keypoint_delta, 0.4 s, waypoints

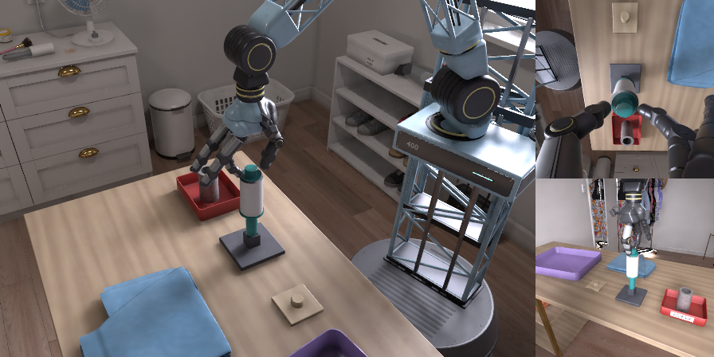R -29 642 938, 1 100 1, -89 1 -46, 45, tips 0 -35 176, 30 125 157, 0 33 178, -30 125 157. Camera 907, 1 59 81, 100 -1 0

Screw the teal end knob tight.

R500500501465500526536500473t500500500i500500500m500501500r500501500
